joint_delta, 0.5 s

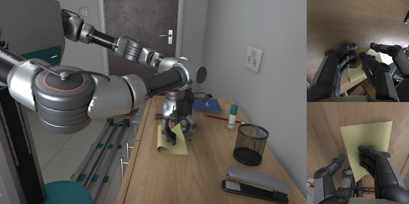R joints 69 23 -72 72 -115 89 46, 631 -112 19, 10 0 -99, -99 1 -10, 34, tips 0 -42 145, 23 10 147, 0 10 147, -23 10 147. L joints 68 11 -76 52 -86 63 -59, 657 -57 22, 2 -54 -84, -1 -84 54, 6, tips 0 12 145, 23 -11 146, 0 -12 147, -23 -11 146. Torso joints 651. Base. Camera 597 -719 397, -7 92 -38, 100 9 2

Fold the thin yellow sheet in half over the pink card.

R495505495515484485511504t500497500i500500500m500500500r500500500 L498498500493500498493501t500500500i500500500m500499500r500486503 B500500500
